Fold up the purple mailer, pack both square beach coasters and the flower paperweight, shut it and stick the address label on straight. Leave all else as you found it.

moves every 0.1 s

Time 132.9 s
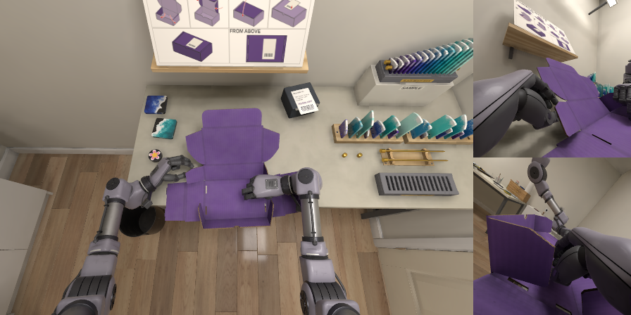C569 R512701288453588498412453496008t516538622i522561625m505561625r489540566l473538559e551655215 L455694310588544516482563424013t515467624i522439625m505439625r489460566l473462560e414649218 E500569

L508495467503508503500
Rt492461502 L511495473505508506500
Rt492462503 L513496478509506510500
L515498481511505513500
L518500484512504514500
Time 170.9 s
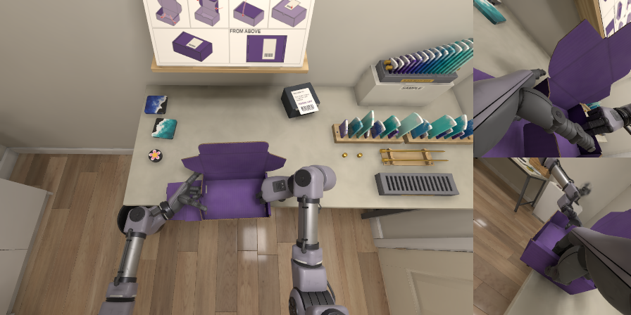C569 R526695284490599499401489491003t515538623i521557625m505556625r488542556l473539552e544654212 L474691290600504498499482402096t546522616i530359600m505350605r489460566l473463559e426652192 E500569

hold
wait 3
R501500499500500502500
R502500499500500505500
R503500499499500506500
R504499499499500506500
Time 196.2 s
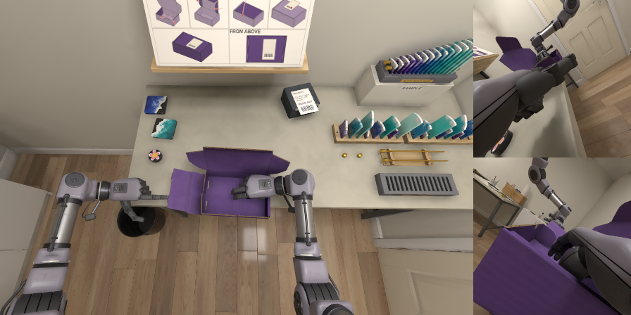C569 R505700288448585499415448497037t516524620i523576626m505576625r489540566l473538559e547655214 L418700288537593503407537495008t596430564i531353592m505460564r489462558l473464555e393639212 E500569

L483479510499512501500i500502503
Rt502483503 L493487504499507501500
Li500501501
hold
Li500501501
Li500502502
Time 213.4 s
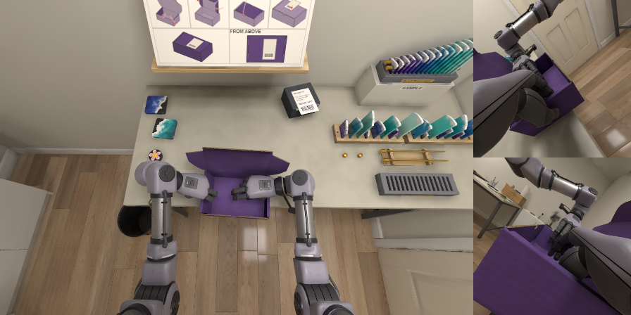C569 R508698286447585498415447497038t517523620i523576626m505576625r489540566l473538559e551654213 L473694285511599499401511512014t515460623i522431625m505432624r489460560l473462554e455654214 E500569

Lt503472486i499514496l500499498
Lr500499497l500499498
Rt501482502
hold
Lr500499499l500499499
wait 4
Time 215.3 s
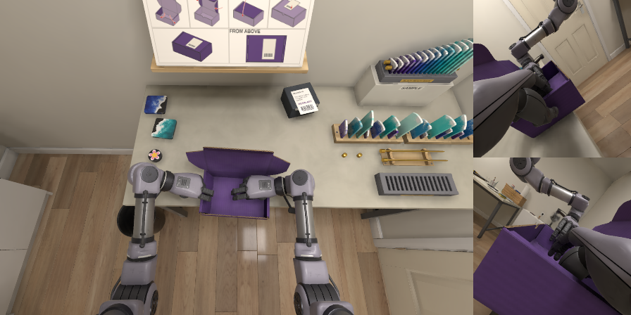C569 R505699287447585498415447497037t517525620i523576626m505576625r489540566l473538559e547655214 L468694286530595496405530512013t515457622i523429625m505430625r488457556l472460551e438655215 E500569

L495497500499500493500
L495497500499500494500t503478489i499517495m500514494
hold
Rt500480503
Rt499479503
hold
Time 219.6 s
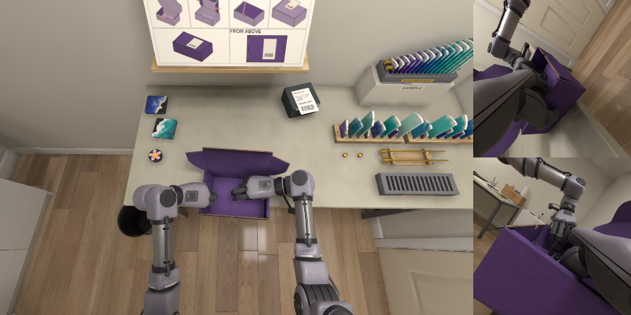C569 R508699286447585498415447497037t516524620i523576626m505576625r489540566l473538559e551654213 L473695287510593536401505514016t514463622i522431624m505434624r489459559l473462555e459653198 E500569

L502500499l500499498
Lr500499498l500499498
hold
Lr500499498l500499498
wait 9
L501500499500500498500
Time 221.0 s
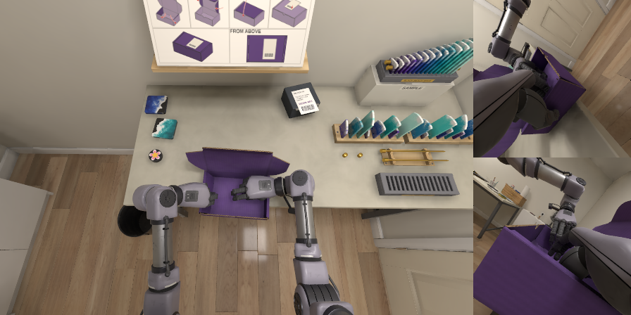C569 R508699286447585498415447497037t516524620i523576626m505576625r489540566l473538559e551654213 L473695287510593536401505514015t514463622i522431624m505434624r488457556l472460551e459653198 E500569

L500500500500501497500
L499500500499502496500
L498500500499502496500
L497500500500502496500
L497500499500501495500
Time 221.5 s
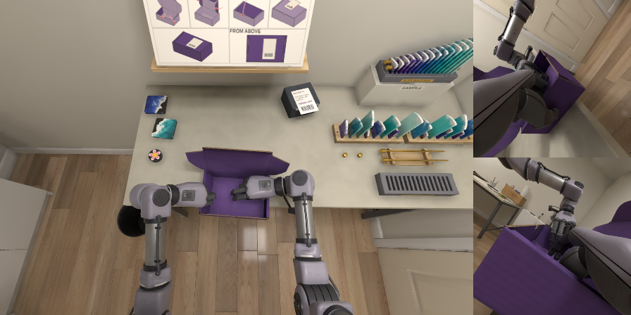C569 R504700287447585498415447498037t516524620i523576626m505576625r489540566l473538559e547655214 L469696288517592535402511517014t515461622i522431625m505433624r488457556l472460551e448655199 E500569

Rt499482503 L497500499499501496500t503475488i499513497m500513495l500499500
L497500499499502496500t503474487i499515496m500515494
hold
Rt499481502 L498500499500501498500
hold
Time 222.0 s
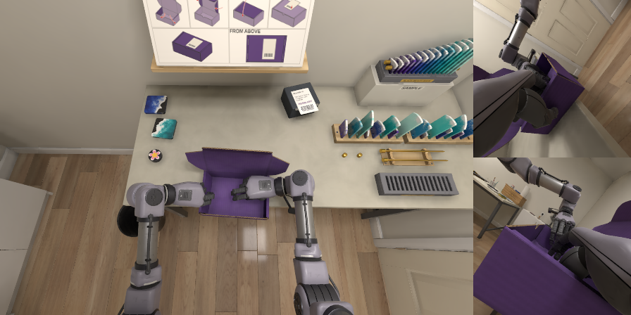C569 R504700287447585498415447498036t516525620i523576626m505576625r489540566l473538559e547655214 L469696288523591534403517519012t514459621i522431625m505433625r488457556l472459551e442655200 E500569

hold
hold
Lt503476489m500516494
hold
hold
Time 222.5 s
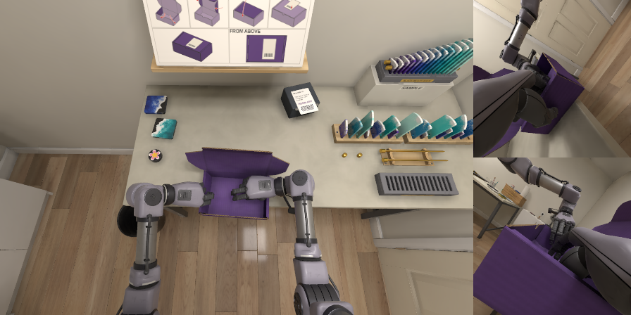C569 R504700287447585498415447498037t516525620i523576626m505576625r489540566l473538559e547655214 L468696288524591534404518520011t514458622i522431625m505434625r488457556l472459551e441655200 E500569

hold
hold
hold
hold
hold
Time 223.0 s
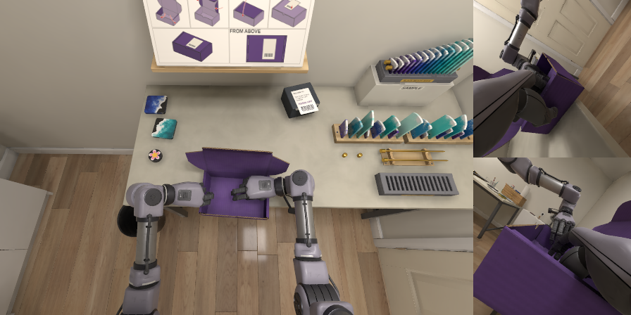C569 R504700287447585498415447498037t516525620i523576626m505576625r489540566l473538559e547655214 L468696288524591534404518520009t514458622i522433625m505435625r488457556l472459551e441655200 E500569

hold
hold
hold
L499500500500500499500
Rt500481503 L498500500500501498500t504475487i499515495m500516493
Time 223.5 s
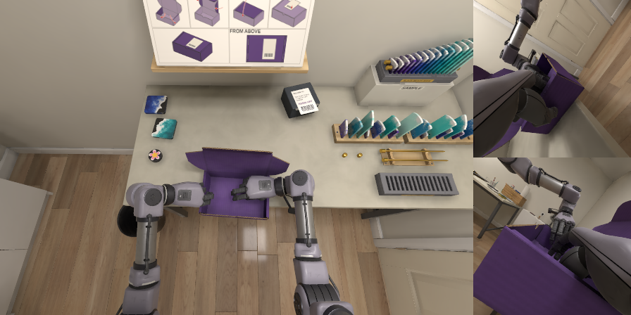C569 R504700287447585498415447498037t516525620i523576626m505576625r489540566l473538559e547655214 L468696288524591534404518520008t514457622i522433625m505435625r488457556l472459551e441655200 E500569

L497499500499501497500
L497499500499501496500
L497499499500502496500
Rt499481502 L497499499500502496500
L496499500500501497500
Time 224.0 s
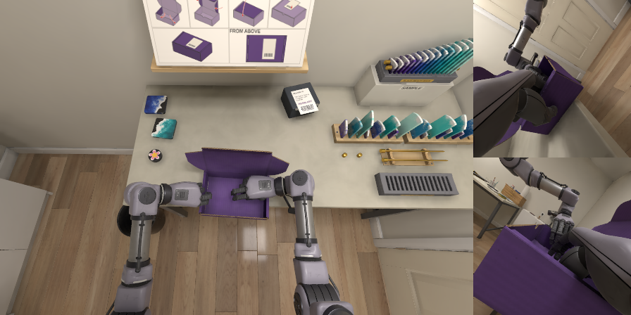C569 R504700287447585498415447498036t517525620i523576626m505576625r489540566l473538559e547655214 L468696288531589533406524522004t514455621i522436624m505437624r488457556l472459551e436655201 E500569

L496499500499501497500t503478488i499512496m500516493
L496498500499501497500
L496498500500501497500
L496498500
hold
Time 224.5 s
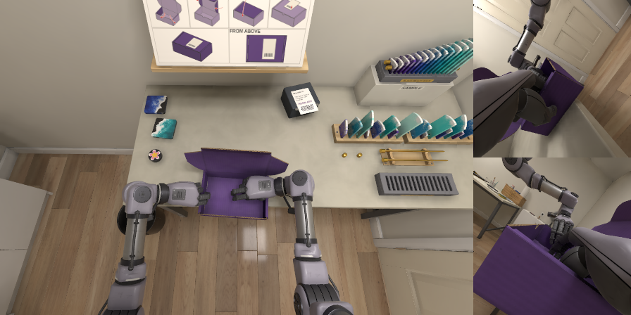C569 R504700287447585498415447498036t517525620i523576626m505576625r489540566l473538559e547655214 L467697288535588532407528523004t514454621i522435624m505436625r488457556l472459551e432655202 E500569

hold
hold
Lt503479490i499513496
hold
hold
L500497499494500501500t502484492i500511497m500513494
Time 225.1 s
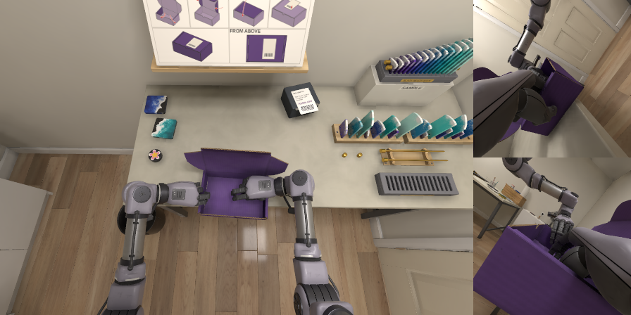C569 R504700287447585498415447498037t517525620i523576626m505576625r489540566l473538559e547655214 L467696288535588532407528523004t514454621i522435624m505436625r488457556l472459551e432654202 E500569

Rt497481502 L502497498487500503500t502488494i500509497m500511495
L503496499483500504500t501490496i500507498m500510496
L504496498482500504500t501491496i500505498
L504496497482499505500t502491497i500504499m500507497
L504497497483499505500i500502499
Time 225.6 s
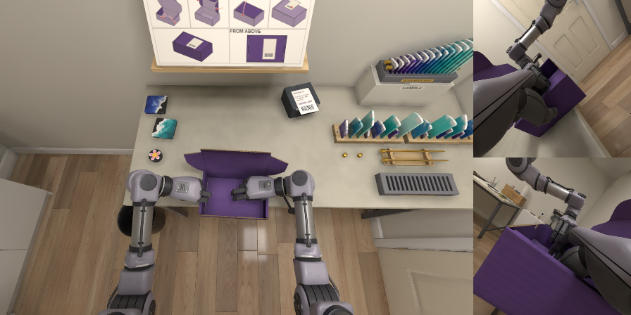C569 R504700287447585498415447498037t518524620i523576626m505576625r489540566l473538559e547655214 L468695286528596507405527515006t512458623i522437624m505438624r488458555l472459551e438655210 E500569

Rt496482503 L503501497488500503500i500502500m500506498
L502505497t503488496
Rt495482502 L502509495m500504499
Rt494482502 L501512495
L501515494t504488496i500503499m500505498
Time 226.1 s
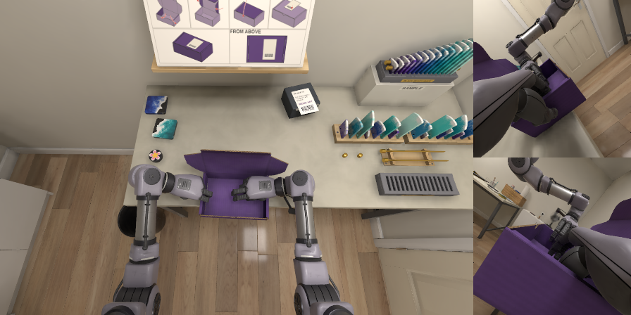C569 R508699286447585498415447497037t518524620i523576626m505576625r489540566l473538559e551654213 L471695285526597499404526512006t512459623i522437624m505439625r488457556l472459551e443654212 E500569

L502516493t504489496
Rt493482502 L502518492
L502519492
Rt492482502 L502520492
hold
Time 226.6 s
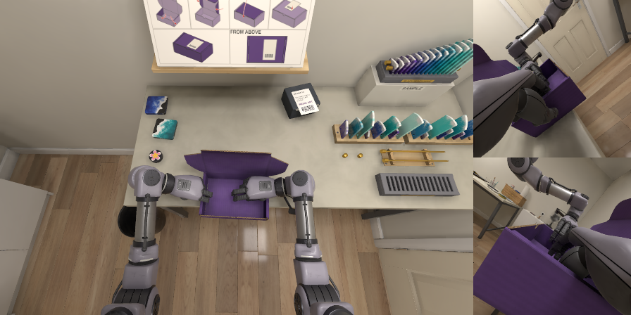C569 R508699286447585497415447498037t518524620i523576626m505576625r489540566l473538559e551654213 L472695285527596501404527513006t513459623i522437624m505439625r488457556l472459551e443654211 E500569

hold
Rt491482502
L502515493
L502510494
Rt491482502 L502506495
R501506498t491482502 L502502497
L502501497
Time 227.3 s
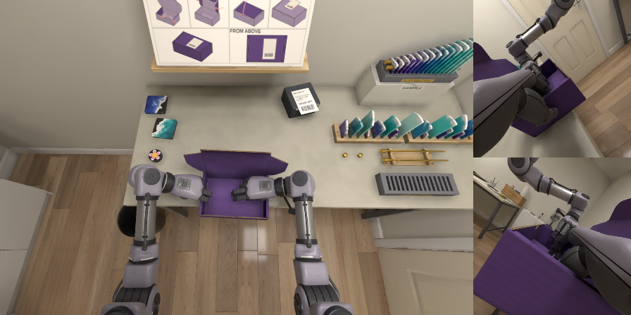C569 R505700286447585498415447498037t516524619i523576626m505576625r489540566l473538559e547655213 L468695286526597499404526512006t513459623i522437624m505439625r488457556l472459551e439655213 E500569

Rt491482502
hold
Rt492482502
Lt503492497m500504498
Rt493482502 Lt501497499i500501500m500501499
L501501498t500501500i500499500m500499500
L501500497
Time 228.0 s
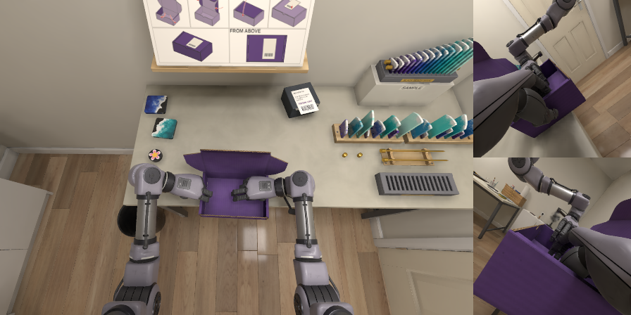C569 R505700286447585498415447498037t515525619i523576626m505576625r489540566l473538559e547655213 L468695286525597497404526512009t512461623i522437624m505438625r488457555l472459551e440655214 E500569

L501498498i500499500m500499500
Rt494482502 L501495498500499499500t501500500i500498500m500499500
L500490499t501502499i500496500m500497500
L500485499500498498500t501509500i501492501m500493501r500501503l500501502
Rt495482502 L499480500499496497500t502517500i501489501m500490501r500501505l501502505
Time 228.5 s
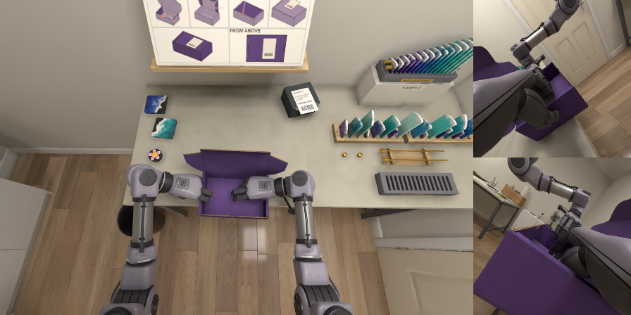C569 R505700286447585498415447498037t515525619i523576626m505576625r489540566l473538559e547655213 L468690285528596497404528510020t513467623i522431625m505433625r488458557l472460552e438655213 E500569

L496470502497494495500t502516501i501489501m500490500r500501505l501503506
L493462504494493493500m500494500r500501506l500502506
L490461506490493491500i500497500r500501505
Rt495482503 L488465508487493490500i500501500r500501505
L486468511485493489500l500500501
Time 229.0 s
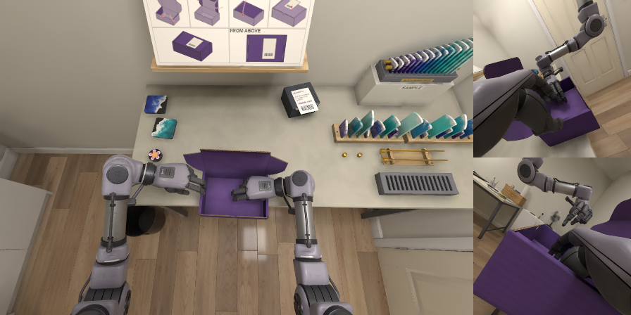C569 R504700286447585498415447498037t516525620i523576626m505576625r489540566l473538559e547655213 L464671287541590487409540493042t515481624i523423625m505426625r489460565l473462559e422652215 E500569

Rt496482503 L487471513485493489500i500502500
Rt496481502 L487473516485493489500i500502500
L488476517486493490500i500502500
L489479516486493490500
L490481515485493489500
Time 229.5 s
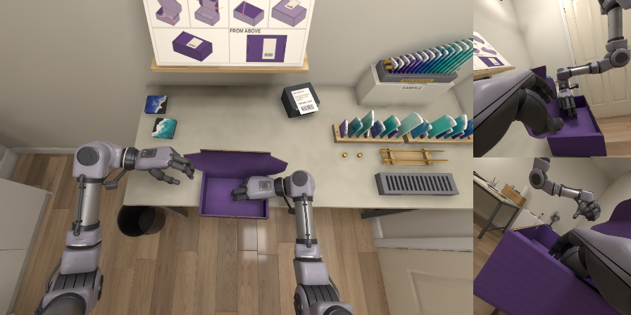C569 R504700287447585498415447498037t516524619i523576626m505576625r489540566l473538559e547655213 L459658295559575471420551470040t515481624i523425625m505426625r489460566l473462559e408646223 E500569

L492483514485493489500
L495485512486494490500
L497488511486494490500
L499489511486493490500
L502489511485493490500
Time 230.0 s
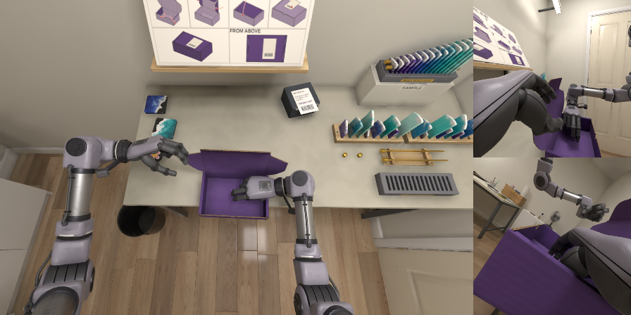C569 R504700287447585498415447498037t516524619i523576626m505576625r489540566l473538559e547655213 L457650301575554462434554447040t515481624i523425625m505426625r489460566l473462559e404642228 E500569

L507490511485493489500
L511492511486493489500
L513492511485493490500
L513492511485494490500
L514493510486494490500
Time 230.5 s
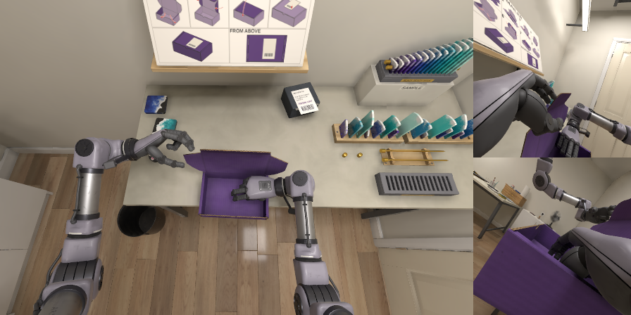C569 R504700287447585498415447498037t516524619i523576626m505576625r489540566l473538559e547655214 L463644307587528460451547427040t515481624i523425625m505426625r489460566l473462559e408644228 E500569

L517494508489494492500
L521495505492495494500
L526497502
L528499500498499499500
L523500499
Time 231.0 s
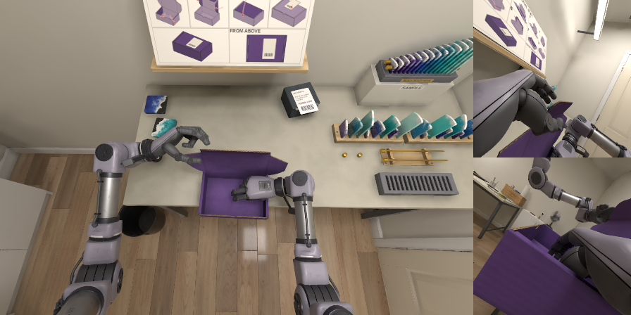C569 R504700287447585498415447498037t516524619i523576626m505576625r489540566l473538559e547655214 L476642308591517463459542419040t515481624i523425625m505426625r489460566l473462559e417649227 E500569

L516500499
L508500499
hold
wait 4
L500500501
hold
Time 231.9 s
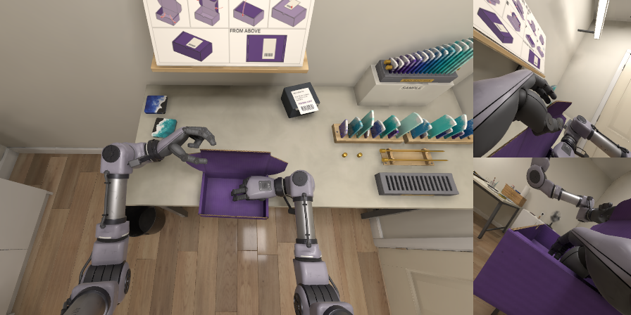C569 R504700287447585498415447498037t516524619i523576626m505576625r489540566l473538559e547655214 L479642308591517463459542419040t515481624i523425625m505426625r489460566l473462559e421650227 E500569

L500500501
hold
hold
Lt500497500i500504500m500504500
Lt500496500i500505500m500505500
Lt500496500i500505500m500505500
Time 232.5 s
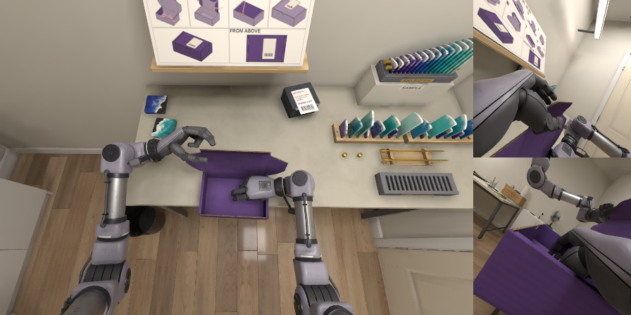C569 R504700287447585498415447498037t516524619i523576626m505576625r489540566l473538559e547655214 L479642309591517463459542419034t515478624i523429625m505429625r489460566l473462559e421650227 E500569

Lt500496500i500505500m500505500
Lt500497500i500505500m500505500
Lt500497500i500505500m500505500
Lt500496500i500505500m500505500
Lt500496500i500505500m500505500
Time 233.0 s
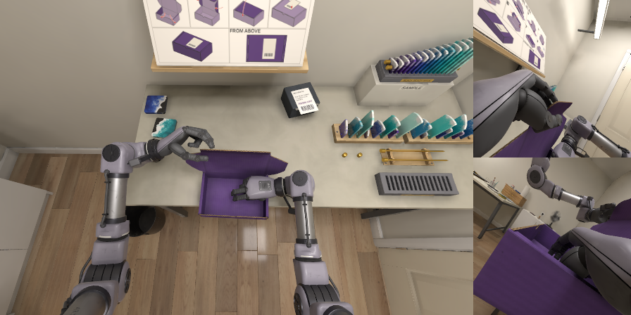C569 R504700287447585498415447498037t516524619i523576626m505576625r489540566l473538559e547655214 L479642309591517463459542419022t515473624i522436625m505437625r489460566l473462559e421650227 E500569

Lt500496500i500505500m500505500
Lt500496500i499505500m500505500
Lt500496500i499506500m500505500
Lt500496500i499506500m500505500
Lt500496500i499506500m500505500
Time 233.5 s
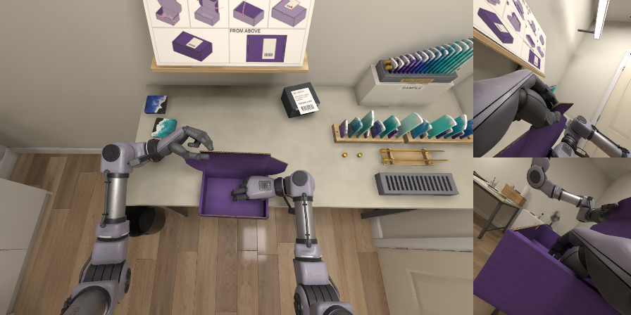C569 R504700287447585498415447498037t516524619i523576626m505576625r489540566l473538559e547655214 L479642309591517463459542419008t515467624i521444626m505444626r489460566l473462559e421650227 E500569

Lt500496500i499506499m500506499
Lt500496500m500504500
Lt500499500i500503499m500501500
Lt501489496i499508497m500504497r500500499l500500499
Lt502477491i499513495m500509494r500500497l500500497
Lt504470486i499517492m500513492
Lt503472487r500500497
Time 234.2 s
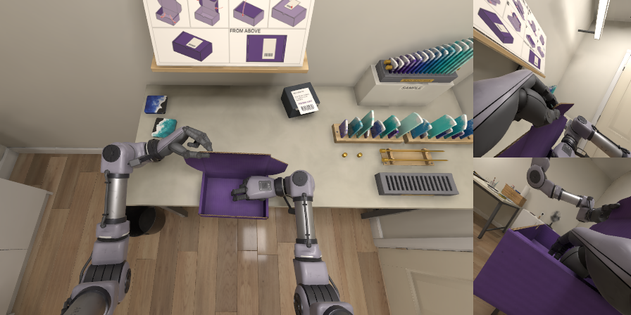C569 R504700287447585498415447498037t516524619i523576626m505576625r489540566l473538559e547655214 L479642309591517463459542419000t515463624i521448626m505449624r489460564l473462557e421650227 E500569

Li499517492r500500497l500500498
L500500500500501500500m500513493l500500498
Lr500500497l500500498
Lr500499497l500499498
hold
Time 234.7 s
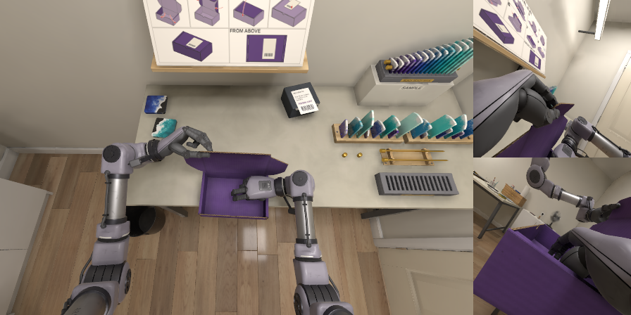C569 R504700287447585498415447498037t516524619i523576626m505576625r489540566l473538559e547655214 L479642309592517464460543419000t515463623i521448625m505449624r489459559l473462554e422650226 E500569

L500500500501501500500r500499497l500499498
L500501503504501500500
L500502505505502501500
L499502505506502501500r500499499l500499499
L499502505506501500500
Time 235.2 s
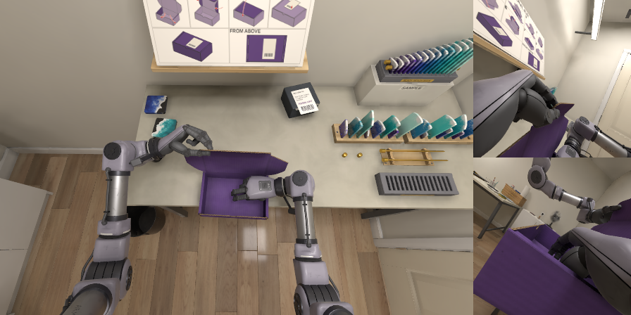C569 R504700287447585498415447498037t516524619i523576626m505576625r489540566l473538559e547655213 L479642310592519465460548422000t515463623i521447625m505449624r488458556l473461552e422650228 E500569

L499503505506501500500
L499503505506501501500
L499503505506501501500
L499504505505501501500
L499504505505502501500
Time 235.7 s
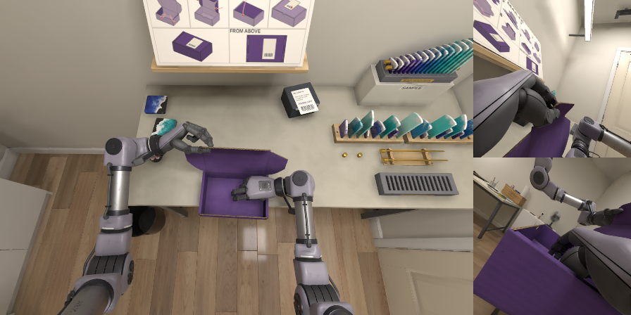C569 R504700287447585498415447498037t516524619i523576626m505576625r489540566l473538559e547655214 L479643313592521467461556427000t516462623i521447626m505449624r488458556l472460552e423649232 E500569

Rt496482503 L499505505506502501500
L499505505506501501500
L499505504505501501500
Rt496481502 L499505504505501501500
L499506504506501501500
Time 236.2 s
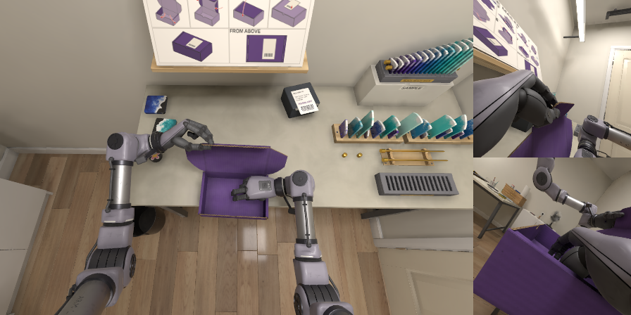C569 R505700287447585498415447498036t516525620i523576626m505576625r489540566l473538559e547655213 L479644316592524469461563432000t516462623i521447626m505449624r488458556l472460552e424648235 E500569

L499506504506501501500
L499506504506501501500
L499507503507501501500
L499507503507501501500
L499507503507501501500
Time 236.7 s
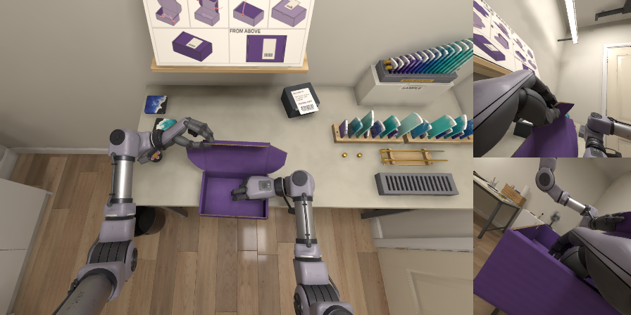C569 R504700287447585498415447498037t517524619i523576626m505576625r489540566l473538559e547655213 L479646318592526472462570440000t516462623i521447626m505449625r488458556l472460552e425647239 E500569

L499508502509501502500t502474488i498519491r500499500l500499499
L499509501511501502500
L499509500511501501500
L499508500512501501500
L499508499512501501500
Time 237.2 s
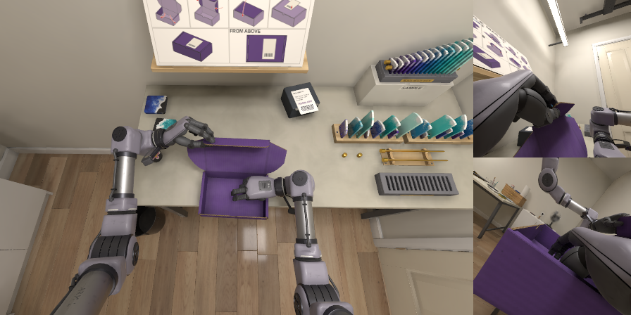C569 R504700287447585498415447498037t517524619i523576626m505576625r489540566l473538559e547655213 L479649319592531477462580454000t516462623i521447626m505449625r488457556l472460551e426645242 E500569

L499509500512501501500
L499509500512501501500
L499508500511501502500
L499508499511501502500
L499509500511500501500
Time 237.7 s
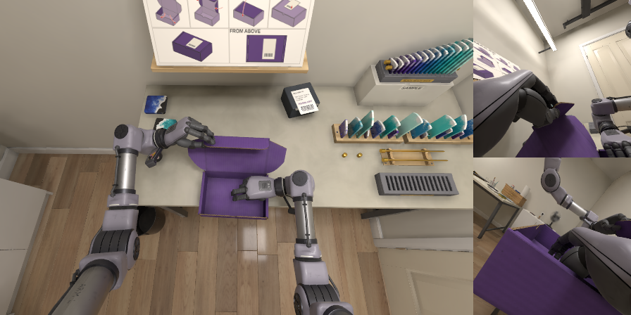C569 R504700287447585498415447498037t517524619i523576626m505576625r489540566l473538559e547655213 L479652320593534484463588471000t516462623i521447626m505449625r488457556l472460551e426644245 E500569

L499509500511501501500
L499508500511501501500
L499508500510501502500t501474488
L499508500510500502500
L499508500510500502500
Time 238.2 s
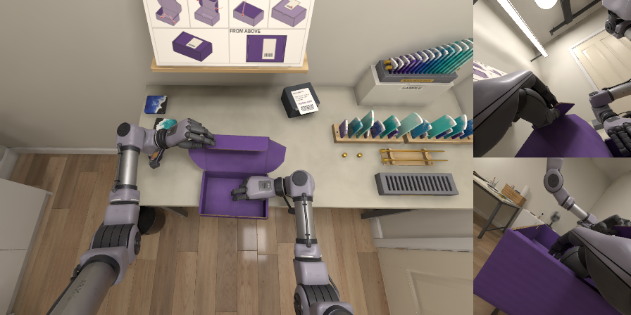C569 R504700287447585498415447498037t517524619i523576626m505576625r489540566l473538559e547655213 L479655321593535491464592489000t515462623i521447626m505449625r488457556l472460551e427643248 E500569

L499507500509500502500
L499507500507501502500
hold
hold
hold
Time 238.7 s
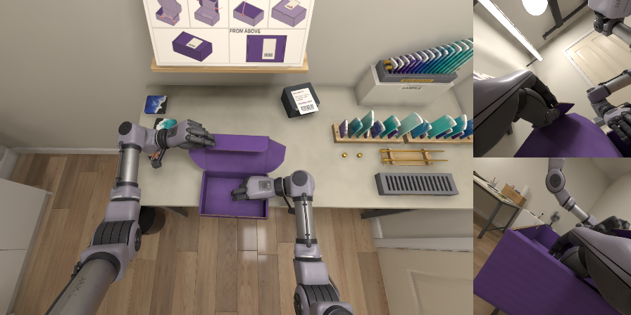C569 R504700287447585498415447498037t517524619i523576626m505576625r489540566l473538559e547655213 L479657321593536495464593498000t515462623i521447626m505449625r488457556l472460551e428642250 E500569

L499501499498500502500t501484494i499511495m500509495
L499498497495500502500t500497499i500502499m500502499
L498495495491501502500t500501500i500499500m500499500
L498492494487501502500
L499490494484500502500t500501500i500500499m500499500
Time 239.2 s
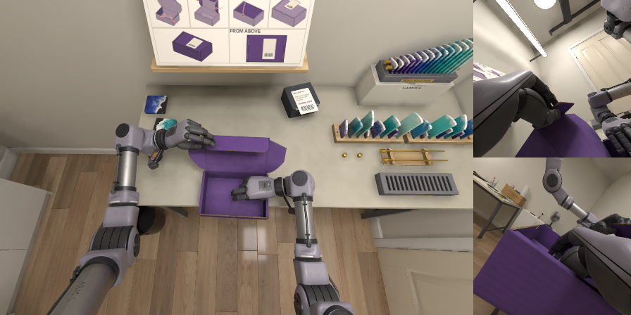C569 R504700287447585498415447498037t516524619i523576626m505576625r489540566l473538559e547655214 L479654319593536489463592485003t515464623i521444626m505447625r488457556l472460551e427643246 E500569

L498490493483500502500t500501500
L494489492483500501500t500504500i500498499m500496499
Rt496482502 L489489492483500501500t500508500i501490499m500489499r500502504l500502503
L484491493486500501500t500512500i501486499m500486500r500501505l500501504
L479493495490500500500t500513501i501486500m500486501r500501505l500501504
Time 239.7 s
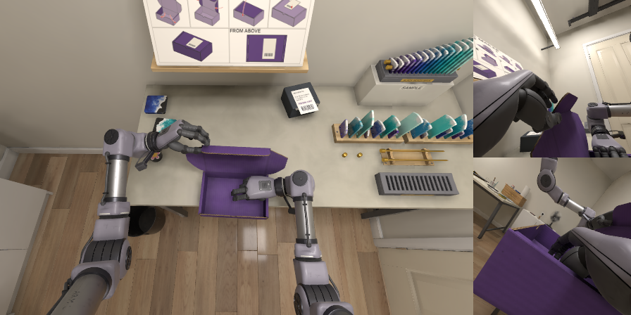C569 R504700287447585498415447498037t516524619i523576626m505576625r489540566l473538559e547655214 L474649315592534479460583461024t515473624i522434624m505435624r488458560l473461554e422645239 E500569

L475495496t500510501m500490501r500501505l500501505
R501506499 L476498497498500500500t500505501r500501504
R501506503 L480498498t500501500m500498500r500502504l500501504
R501506508 L483497499t500499500
R501506514 L479495501
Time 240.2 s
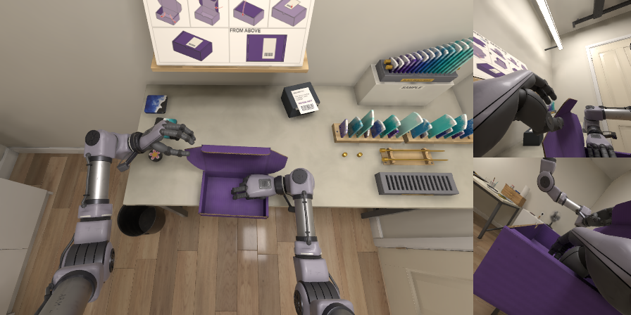C569 R505700288447585498415447498037t519524619i523576626m505576625r489540566l473538559e547654215 L463647314592533478461582458037t515480624i523428625m505428625r489460566l473462559e413643238 E500569

R502506520 L471493502
R501506523t492482503 L466491502
R501506522 L467491502
R502506522t491482502 L474495501500500501500
R502506522 L480500500501500503500
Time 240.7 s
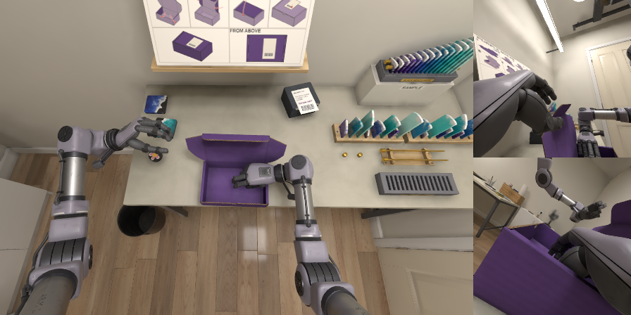C569 R505700299447585497415447498036t518525620i523576626m505576625r489540566l473538559e548653226 L447643315591534479460581458036t515479624i523428625m505428625r489460566l473462559e403637239 E500569

R502506522t490481502 L477507498502500508500
R502506522t490482502 L468513498503500513500
R501506522 L463517497503500516500
R501506522 L462519497504500517500
R501506521 L463521496504501518500
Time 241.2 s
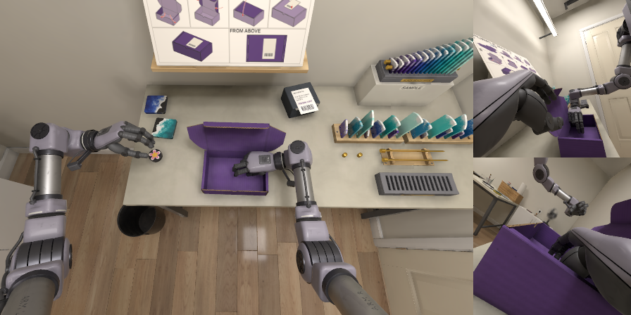C569 R506700310447585497415447498036t515525619i523576626m505576625r489540566l473538559e549649238 L430652314580557481441572463036t515479624i523428625m505428625r489460566l473462559e395632239 E500569

R502506520 L461522496504500519500
R502506517t494481502 L462521496504500518500
R501506513 L463521496504500518500
R501506504t495481503 L464521496504501518500
R501506497 L464521496504501518500
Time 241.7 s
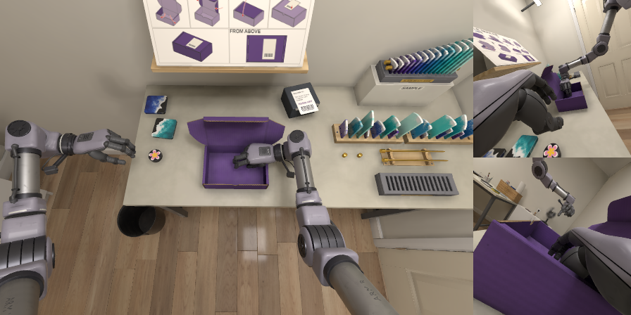C569 R506700317447585498415447498037t514525620i523576626m505576625r489540566l473538559e550644247 L410664312558580486421552468036t515479624i523428625m505428625r489460566l473462559e389627239 E500569

R501504494t497482502 L462522495504500518500
R501500495 L463522495505500519500
R501492496t500482502 L463522495505500519500
R502485497t502484502 L467521495504500517500
R501487499 L479514497502500511500
